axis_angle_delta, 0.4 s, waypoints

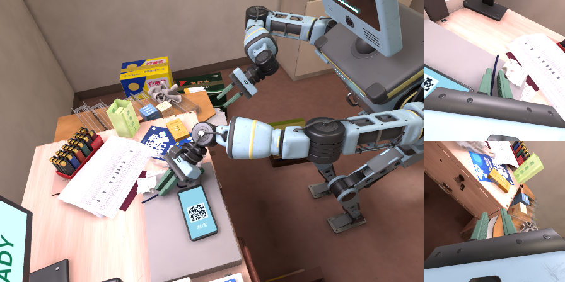R 595 -150 241, 85 12 -51, 49 -51 71, 28. L 873 172 233, 77 29 -57, 35 -94 0, 14. Camera 785 655 914, -11 -67 -73, -97 24 -8

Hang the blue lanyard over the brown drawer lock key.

right position: 0.0 0.0 0.0
left position: 0.4 0.1 -0.3; rotation: -0.52 0.85 -0.07 0.4
